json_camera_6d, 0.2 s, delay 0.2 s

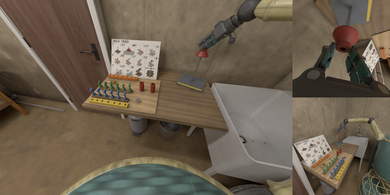R 380 -340 634, -28 16 95, -90 30 -31, 41. Base. Camera 477, 0 -72 -69
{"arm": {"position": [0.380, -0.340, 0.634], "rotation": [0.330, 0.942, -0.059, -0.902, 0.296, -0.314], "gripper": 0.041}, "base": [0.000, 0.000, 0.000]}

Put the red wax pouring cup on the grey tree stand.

{"arm": {"position": [0.380, -0.285, 0.685], "rotation": [0.330, 0.942, -0.059, -0.902, 0.297, -0.314], "gripper": 0.031}, "base": [0.000, 0.000, 0.000]}
